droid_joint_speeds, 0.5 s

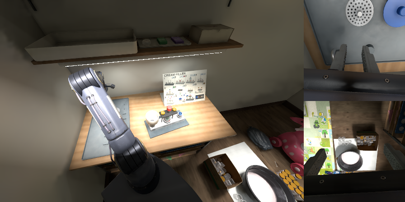R joints -20 -8 -25 102 -24 84 26, 326 -344 342, 0 0 -100, 47 88 0, 110. L joints 79 29 10 71 -17 61 69, 187 721 144, -6 5 -100, -72 -70 0, 28. Torso joints 557. Base. Head 43 47. Camera 29 55 750, 50 46 -73, 68 -73 0

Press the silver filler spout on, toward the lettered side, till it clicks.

[0.00, 0.00, 0.00, 0.00, 0.00, 0.00, 0.00, 0.00, 0.09, 0.62, -0.09, -1.14, 0.10, 0.47, -0.13, 0.74, 0.000, 0.000, 0.000, 0.000, 0.00, 0.00]
